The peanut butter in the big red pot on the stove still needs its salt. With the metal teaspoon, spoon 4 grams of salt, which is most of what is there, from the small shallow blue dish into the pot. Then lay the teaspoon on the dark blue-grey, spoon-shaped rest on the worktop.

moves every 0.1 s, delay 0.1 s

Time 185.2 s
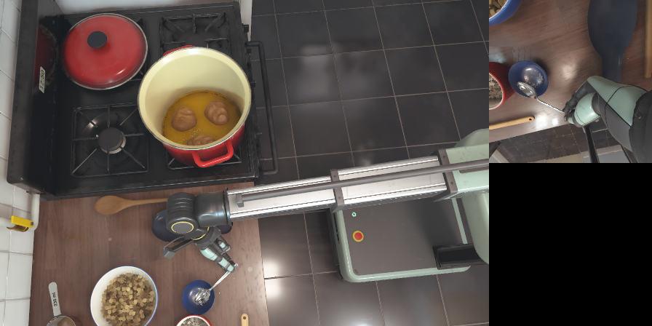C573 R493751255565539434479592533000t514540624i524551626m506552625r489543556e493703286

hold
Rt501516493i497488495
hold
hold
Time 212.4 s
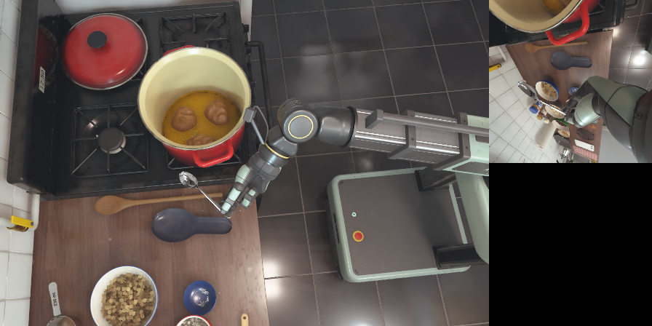C573 R492693290439497421494600501000t514540624i523551625m505552625r489543556e551670327

R497484572491505484500
R496483564487504480500
R495483553479503476500
R492484543470504473500
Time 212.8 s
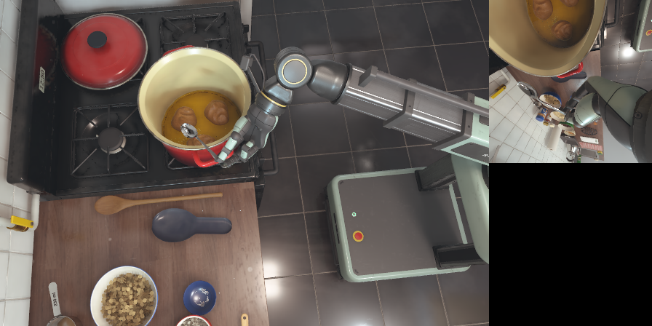C573 R490688313434501425512599491000t514540624i523551625m505552625r489543556e545664347

R489486536462505471500
R486489531458506471500
R484492527458507472500
R483494524461507474500
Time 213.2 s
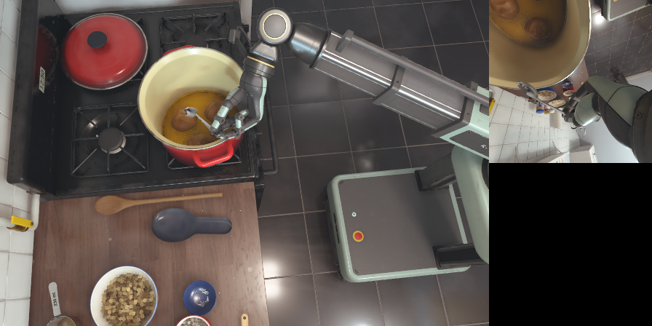C573 R486683325428494431540579453000t514540624i523551625m505552625r489543556e536667364

R484495521466507477500
R485496518471507480500
R489498512480506486500
hold
